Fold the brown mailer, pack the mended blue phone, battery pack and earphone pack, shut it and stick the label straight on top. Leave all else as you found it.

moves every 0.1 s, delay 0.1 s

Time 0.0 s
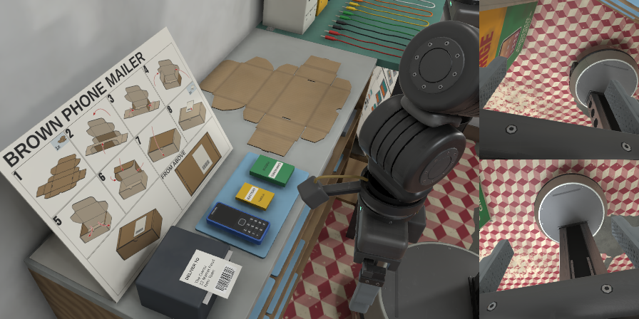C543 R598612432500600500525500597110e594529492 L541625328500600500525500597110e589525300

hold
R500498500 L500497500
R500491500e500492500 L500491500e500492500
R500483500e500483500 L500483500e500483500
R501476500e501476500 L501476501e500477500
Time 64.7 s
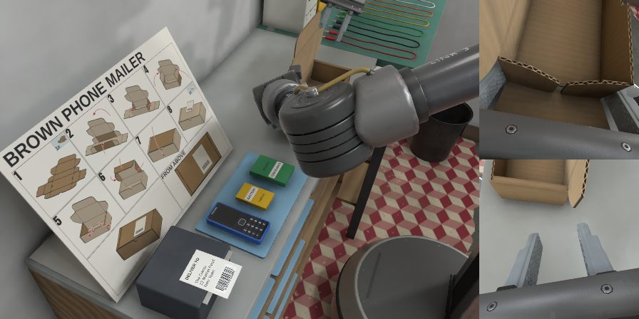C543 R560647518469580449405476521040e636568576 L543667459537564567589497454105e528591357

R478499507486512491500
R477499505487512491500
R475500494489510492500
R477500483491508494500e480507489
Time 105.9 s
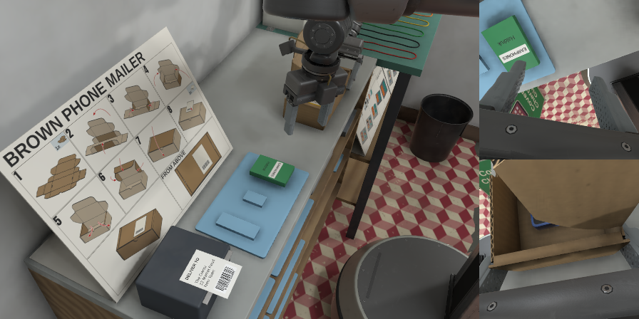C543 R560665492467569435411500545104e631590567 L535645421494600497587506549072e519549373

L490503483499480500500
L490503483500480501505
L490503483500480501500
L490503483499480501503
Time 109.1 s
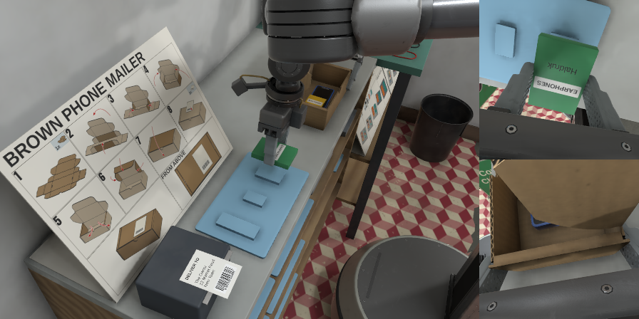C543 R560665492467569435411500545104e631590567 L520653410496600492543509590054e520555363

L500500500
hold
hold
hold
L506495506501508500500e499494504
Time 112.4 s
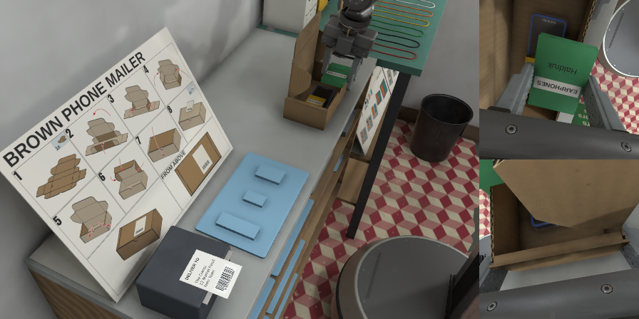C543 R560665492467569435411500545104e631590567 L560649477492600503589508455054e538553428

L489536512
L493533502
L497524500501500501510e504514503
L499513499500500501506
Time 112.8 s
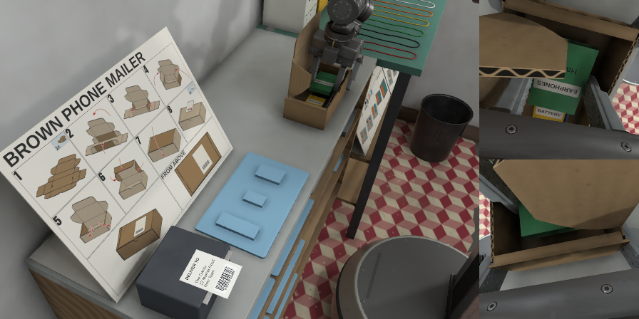C543 R560665493467568435411500545104e631590567 L556662484492600504589508455054e542563432

L500504499500500500500
hold
L499502499
hold
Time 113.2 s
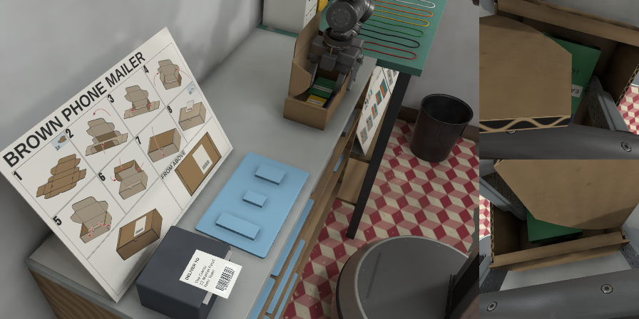C543 R560665492467568435411500545104e631590567 L556665484492600504589509455060e543564433

hold
L501481498
L505460495
L511451488
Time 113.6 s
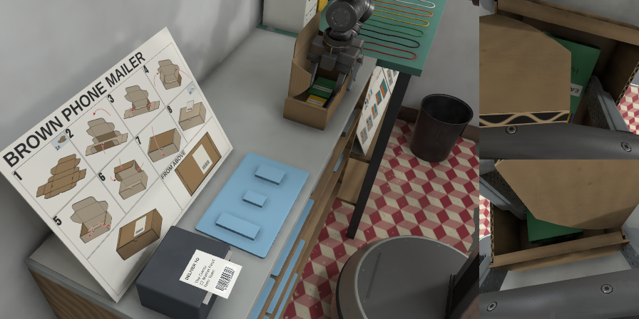C543 R560665492467568435411500545105e631590567 L556663484492600504589508455060e542563432

L516458477
L512464468503500498500
L503468462506500496497e473477458
L490473459509500493500
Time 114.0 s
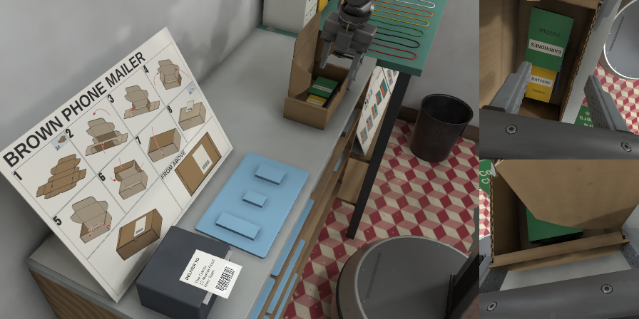C543 R560665493467568435411500545105e631590567 L561645476492600506589509455060e537551426

L481476459511501491495
L476477459512501491500
L478479463512501492500
L486486476508501494500
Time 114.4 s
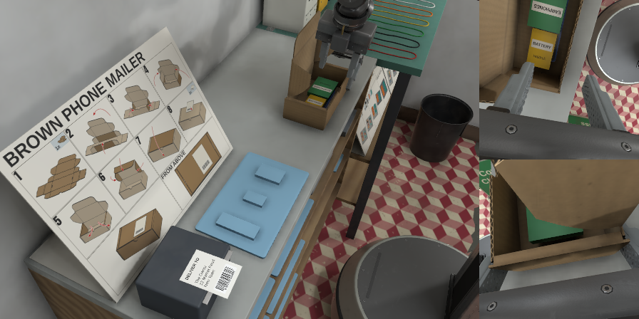C543 R559665492467568435411500545105e631590567 L555635460502598520589507456055e523546397

hold
hold
hold
hold
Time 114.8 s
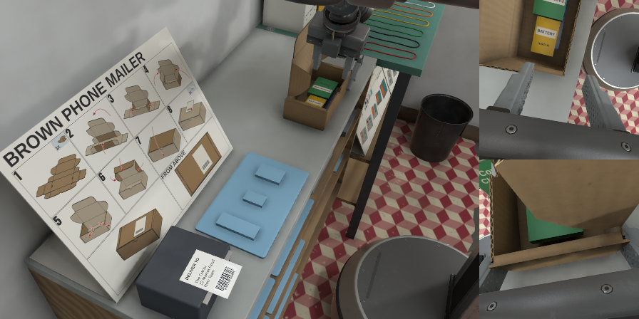C543 R560665492467569435411500545105e631590567 L551631454508596527589506455055e520546383

L500500498
L499498498501500500500
L493492499506500496500
L486485500512500492497
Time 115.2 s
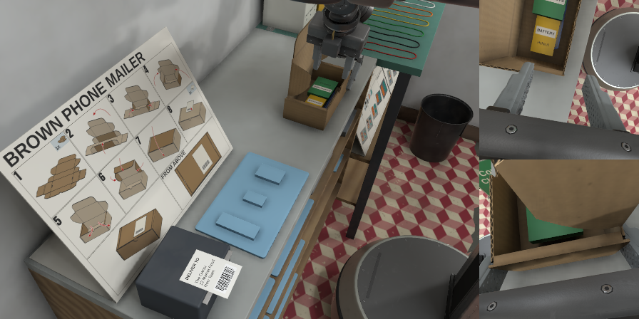C543 R560665492467569435411500545105e631590567 L551631454508596527589506455055e520546383

L481481499515500490500
L480480498516500490500
L480480499516500490500
L481480500516501491500e504510458
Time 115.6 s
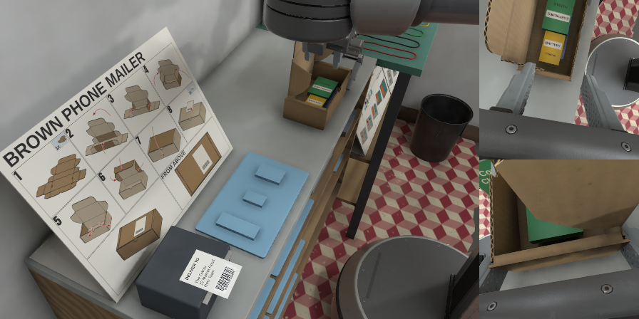C543 R560665492467569435411500545105e631590567 L544624454519588544590503456052e520550364

L482481502516501491500e505512465
L483483505516500490500e505514473
L484490513516500490497
L485499521516500491500
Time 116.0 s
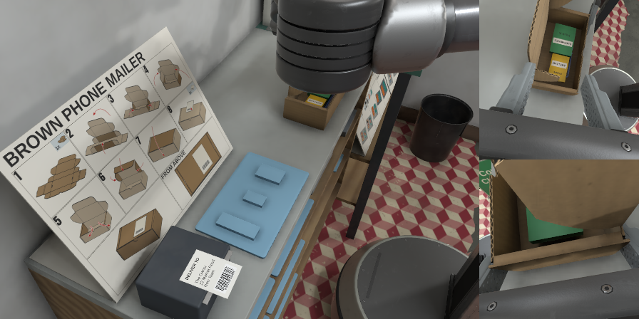C543 R560665493467569435411500545105e631590567 L537616455530572562590501456052e522555350

L491509530514500493500
L497515535512500495486
L505517532507500497500
L509515525
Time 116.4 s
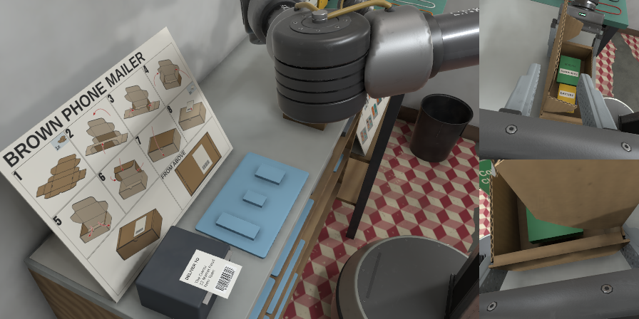C543 R559665492467568435411500545105e631590567 L532619465538555574589500455036e522565353

L507508514
hold
hold
L501500499500499500464
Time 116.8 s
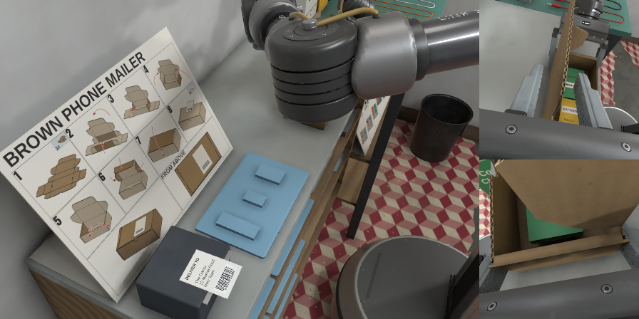C543 R560665493467568435411500545105e631590567 L535623472538553576589500455036e522570359

hold
hold
hold
hold
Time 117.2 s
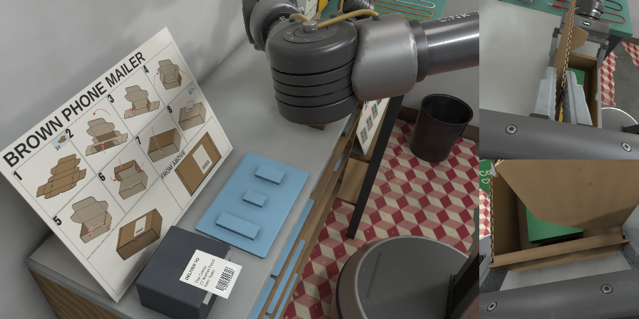C543 R560665492467568435411500545105e631590567 L535623472537553576590500456003e522570358

hold
L500500500501500501500
L502500499504500507500
L504500498507500514500
L505501497509500518500e503504484
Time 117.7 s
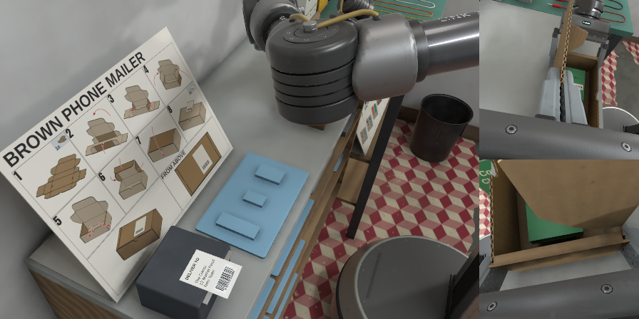C543 R560665492467568435411500545105e631590567 L535623472536553577589504455002e522570358

L505501497510500519500e503504485
L504502498510499519500
L504502498510499519500
L503503498510499519500
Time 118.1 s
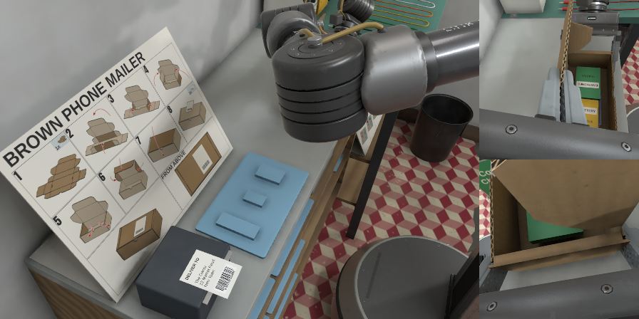C543 R560665492467569435411500545105e631590567 L538623471523550583585531457002e523572352

L504503498510499519500
L504503498510499519500
L503504499510500519500
L503504499510500519500
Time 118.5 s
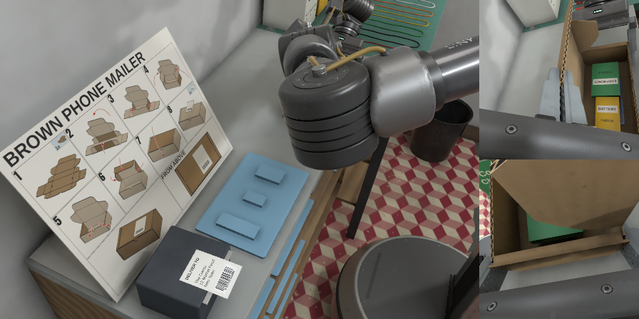C543 R559665492467568435411500545105e631590567 L539624470511543589573557463002e526578347

L503504499510499519500
L503505499510499519500e510521493
L502505499510500519500
L502505499510500519500
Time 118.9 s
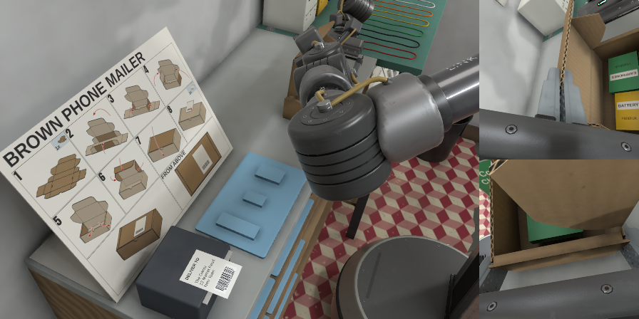C543 R559665492467568435411500545105e631590567 L541625469501533595555579472002e530586343

L502506500510500518500
L502506500509499518500
L501506500509500518500
L501506500509500518500
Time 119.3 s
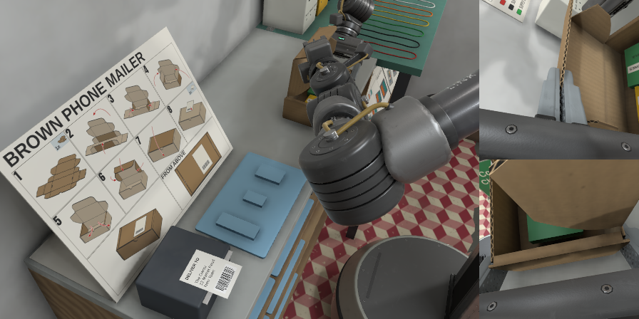C543 R559665492467568435411500546105e631590567 L542627468494519598532593484002e535595341

L501506501510500518500
L501506501510499518500
L501506501509499517500
L500505501505499511500
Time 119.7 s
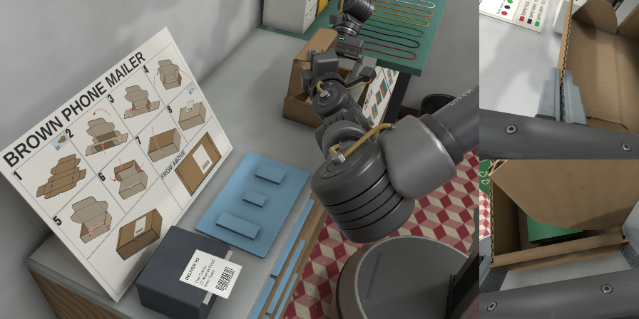C543 R559665492467568435411500546105e631590567 L542629468491504600507600497002e540604341

L500503501502500505500
hold
hold
L500501500500499499511
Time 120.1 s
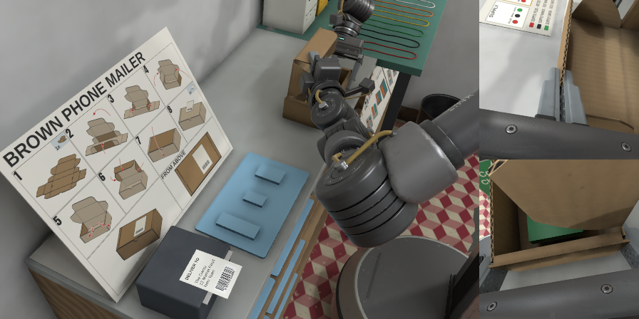C543 R560665492467568435411500546105e631590567 L542630468491498600496600502002e541607342

hold
hold
L500501501500500500500
hold
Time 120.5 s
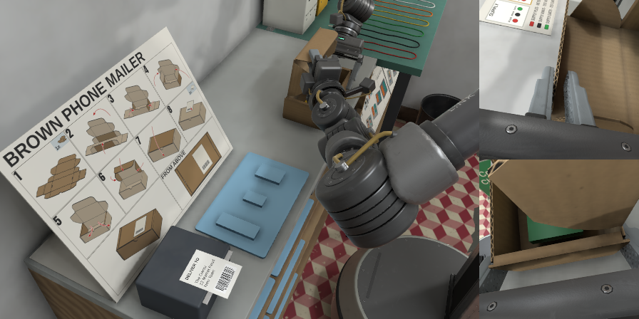C543 R560665492467568435411500546105e631590567 L542630468490497599497600502013e542607342

hold
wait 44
L500500501499500499519
L499492501496500493500e491487499
L498484500493500486527
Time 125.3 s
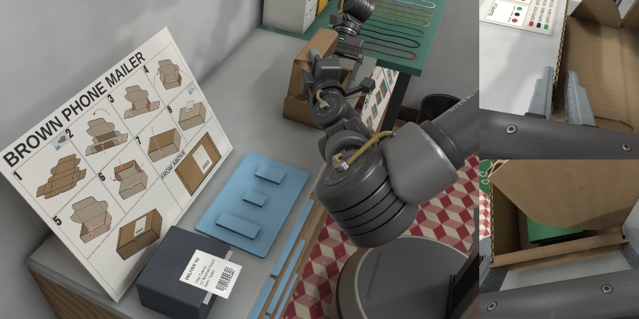C543 R560665492467568435411500546105e631590567 L542629468490498599498600501021e541607342

L498483489491498483500
L500485478491496483508
L500484473490494484500
L498482479490493485500
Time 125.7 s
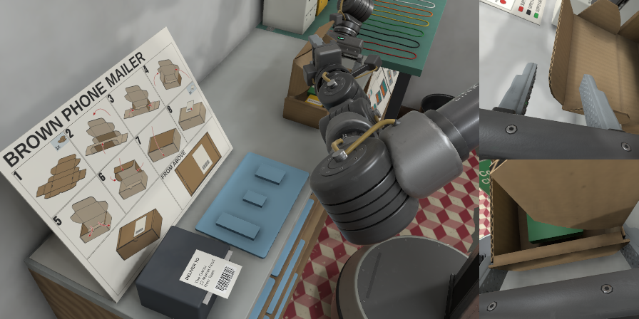C543 R559665493467568435411500545105e631590567 L542623463487514598521597489049e538598336

L493477494489492485500
L489473508488492485500
L487472517487492487500
L488476518487491488500e470443539
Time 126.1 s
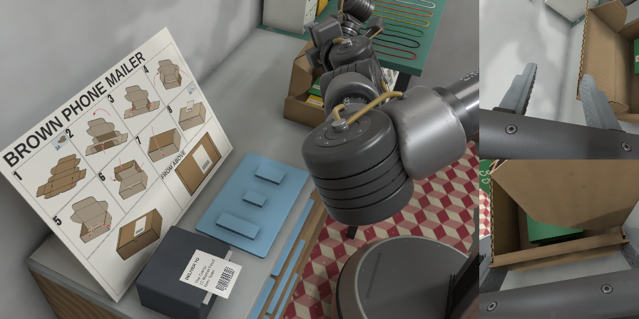C543 R560665492467568435411500545105e631590567 L539614461481532593543588479049e533585334

L493487519486490489500
L498499520485490490500
L501506521484490491500
L501508522483489492500
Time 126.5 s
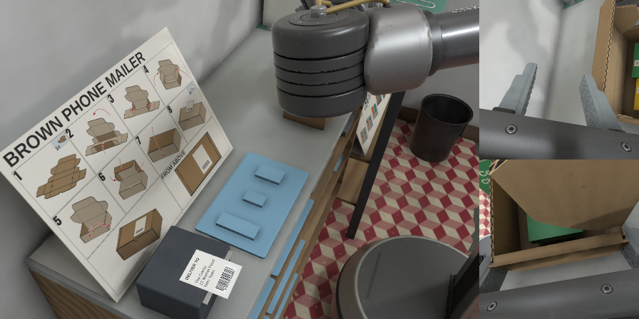C543 R560665492467568435411500545105e631590567 L536610469476552582558575470049e522563353

L502509522483489492500
L503510521483488493500
L507511519482489494500
L510510517482489495500
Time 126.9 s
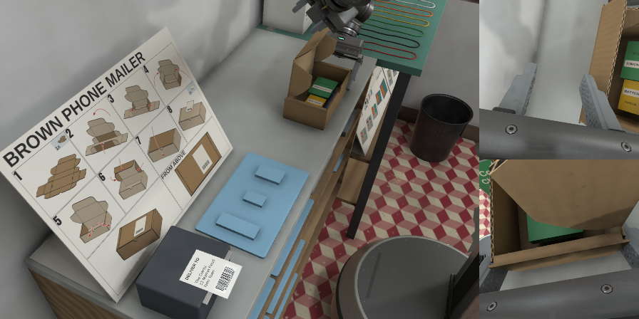C543 R560665492467568435411500545105e631590567 L537613478471571564570561464049e521543383

L514510516482490496500
L517510514482490496500
L521512505482491497500
L523514495482492498500e530488548
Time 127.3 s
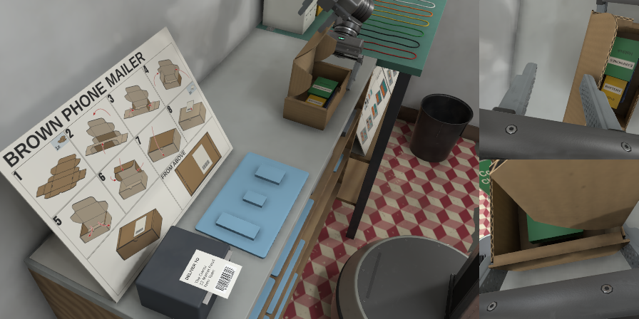C543 R560665492467568435411500545105e631590567 L543618484468586540579548461049e530533409

L524516488484493500500e530485541
L524519487487495500500e527492535
L522522488492497499500e516506524
L520526490495499497500e507515515
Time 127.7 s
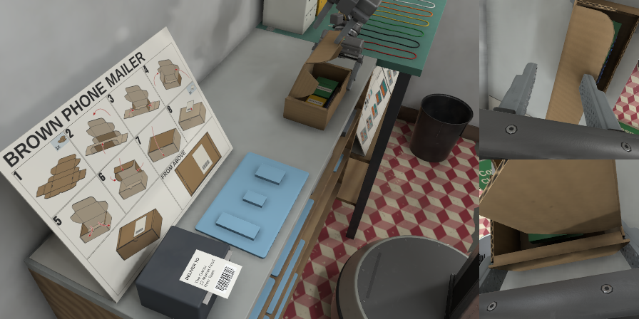C543 R560665492467568435411499545104e631590567 L552624480466592519582539459049e541528427

L515529491497500496500
L512531493498500496500
L507532496499500497500
L502533500499500497500
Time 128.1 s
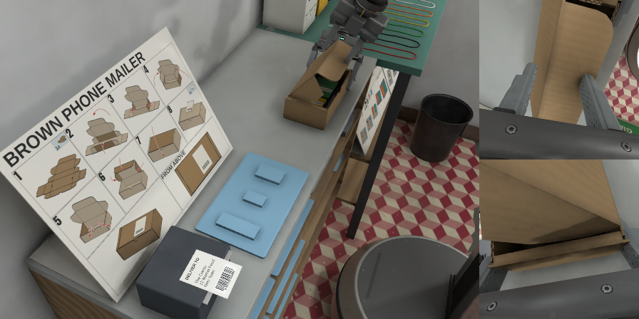C543 R560665492467568435411500545104e631590567 L558636477470594515584533458049e543536431

L496533502498500497500
L492531504498500496500e494530497
L495524502497500495500
L501516499497500494500
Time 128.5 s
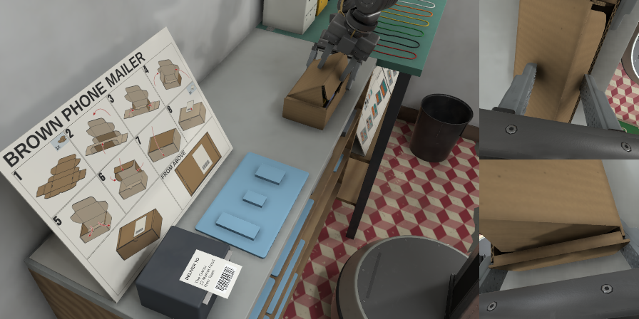C543 R559665493467568435411500546105e631590567 L557649477476596512586527457049e541547431

L505509497497500493497
L506507496497500492508
L507505496496500492500
L507504496496500492500
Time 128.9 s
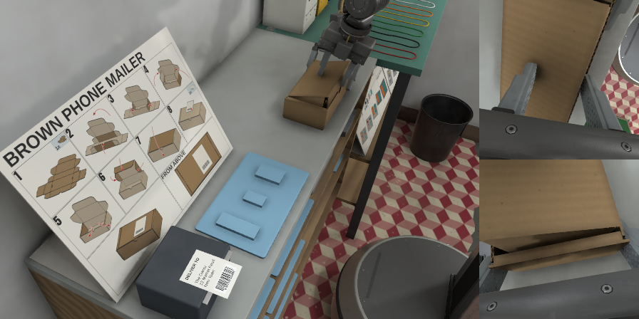C543 R560665492467568435411500545105e631590567 L558652477484598508588518456050e539551429

L508504496496500492500
L508504496496500491500
L507506497496500491500
L504508498496500491500
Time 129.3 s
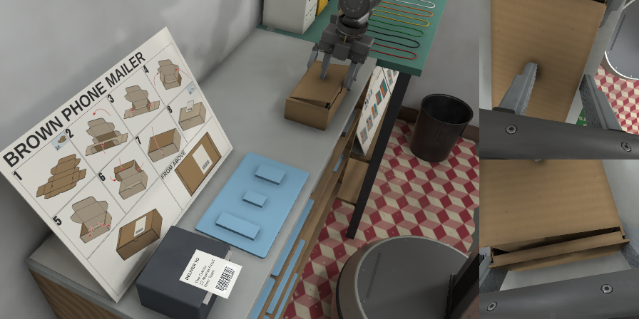C543 R560665492467568434410500544105e631590567 L560653476493600503589507456049e538553428

L503510499496500492500
L502510499496501492500
L502510499
hold
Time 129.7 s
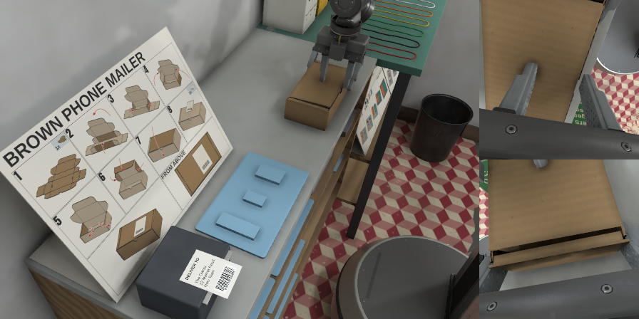C543 R560665492467568434410500544105e631590567 L560654476502600499590498456048e538555428

hold
hold
hold
hold
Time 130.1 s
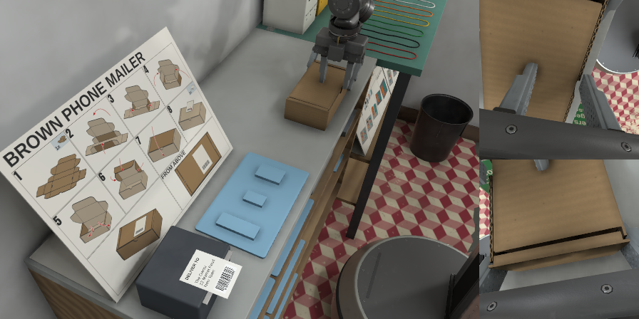C543 R560665492467568435410500544105e631590567 L560655476502600499589498455048e538555427

hold
L496489487500500500500
R498499501500501500510 L488474473502500503500
L479470460504500504500e475471458
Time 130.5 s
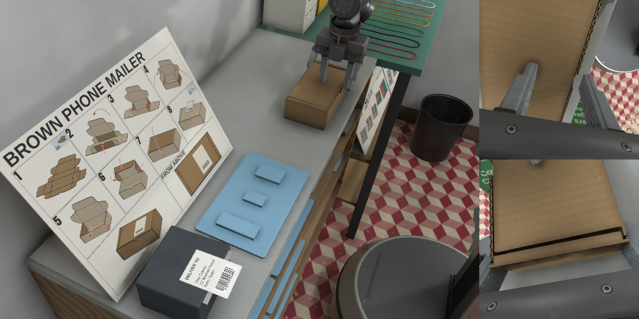C543 R560665493467568435411500545105e631590567 L559652473501600499589499455048e537554426

L476479453504501504500e474478451
L474488449504501504500e476486447
L474492450505501504500e478490443
L473495451505500503500e481493439
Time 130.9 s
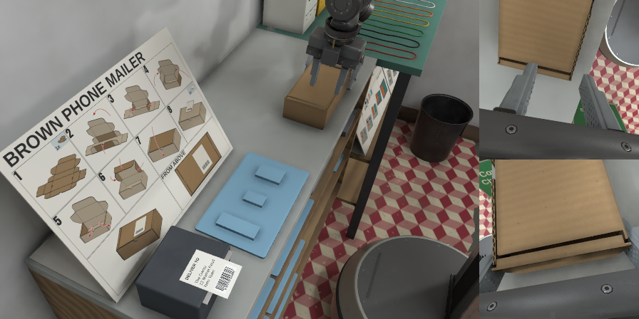C543 R559665492467568435411500545110e631590567 L549644454495600506589508455048e527545407

L473494450505500503500e485493435
R501501499 L473495449505500504500
L473494449505501504497
L473494450505501504500
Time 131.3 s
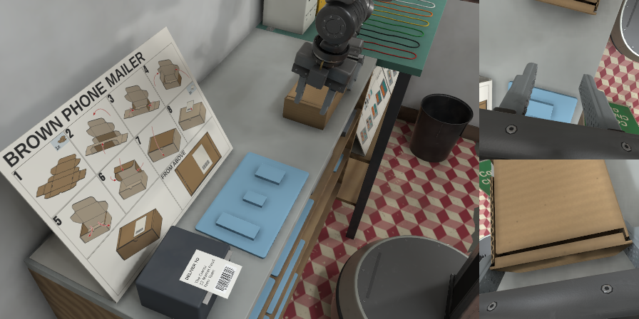C543 R560665492467568435411500545110e631590567 L538642434489598514588516455048e520543381

R501499503 L473494449504500504500
R507494515 L474495449505500504500e512501423
R514486528 L475496449505501504500
R516477532497500501500 L477497448506501505500
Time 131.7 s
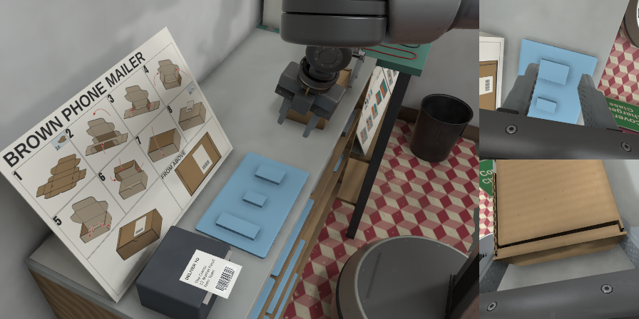C543 R561664496467568435411500545110e632589568 L527640413484597521587523456045e522543350

R513470525494500503500 L480498448506500505500
R507464514 L482501447507500506500
R502461504497499501478 L483504447507500506500e548515430
R496471498498499501500 L483505445507500506500
